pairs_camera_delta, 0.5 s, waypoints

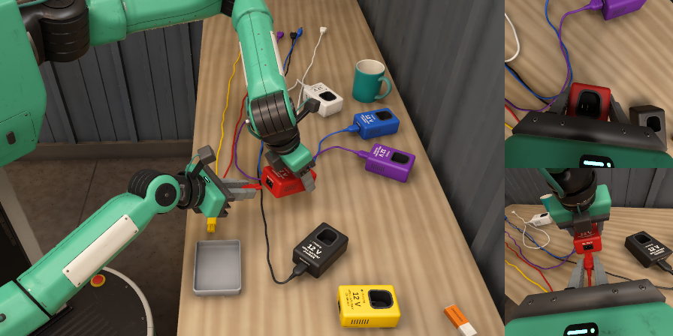R -13 43 988, 76 1 66, 53 57 -62, 18. L 101 18 1061, 31 56 77, 53 57 -63, 65. Camera 795, 0 -74 -68

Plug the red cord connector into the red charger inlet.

R: position x=+10 y=-3 z=+3 rotation rx=+0.5 ry=+0.4 rz=-0.4 grip=-18 | L: position x=+0 y=+0 z=+0 rotation rx=+0.0 ry=-0.1 rz=+0.1 grip=-11
